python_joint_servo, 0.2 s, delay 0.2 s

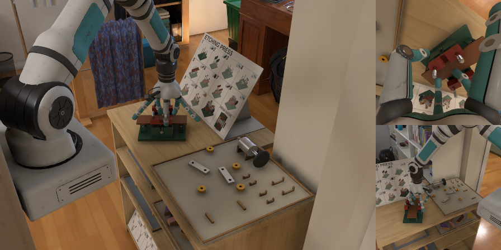R joints -26 50 93 2 40 -25, 566 254 99, -4 0 -100, 65 76 -2, 68, tips 0 -42 146, 113 -36 129, 24 33 146, -25 34 146, -111 -36 131. Torso joints 742. Base. Camera -127 -704 842, 53 64 -55, 77 -64 -1
arm.servo_j([-0.456, 0.865, 1.619, 0.029, 0.689, -0.434])
arm.gripper.move(0.068)
arm.move_thumb(0.000, -0.042, 0.146)
arm.move_index(0.113, -0.036, 0.129)
arm.move_middle(0.024, 0.033, 0.146)
arm.move_ring(-0.025, 0.034, 0.146)
arm.move_little(-0.111, -0.036, 0.131)
torso.move(0.742)
base.move(0.000, 0.000, 0.000)

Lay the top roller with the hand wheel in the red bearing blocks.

arm.servo_j([-0.405, 0.790, 1.639, 0.005, 0.737, -0.396])
arm.move_middle(0.024, 0.034, 0.146)
arm.move_little(-0.113, -0.037, 0.130)
